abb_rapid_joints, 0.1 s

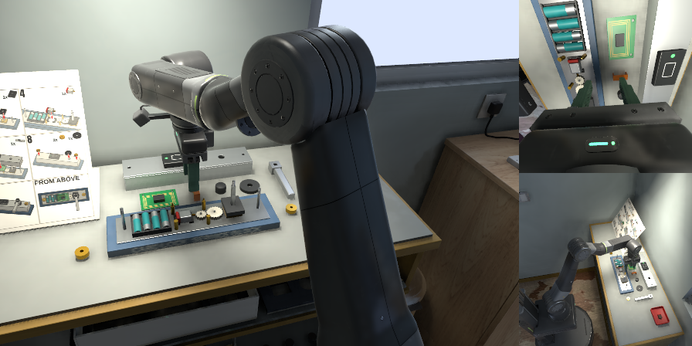R joints -21 40 62 0 78 -69, 625 146 89, 0 0 -100, 100 0 0, 50. Torso joints 333. Base. Camera -51 255 587, 76 -29 -58, -31 -95 7
MoveAbsJ [-20.9,39.8,62.1,0.1,78.2,-69.0], vmax, fine, tool0;
g_MoveTo 50.0;
Set_torso [333.3];
Set_base [0.0,0.0,0.0];

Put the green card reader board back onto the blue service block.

MoveAbsJ [-18.9,43.6,58.2,0.0,78.1,-70.9], vmax, fine, tool0;
g_MoveTo 50.5;
Set_base [0.0,0.2,0.0];
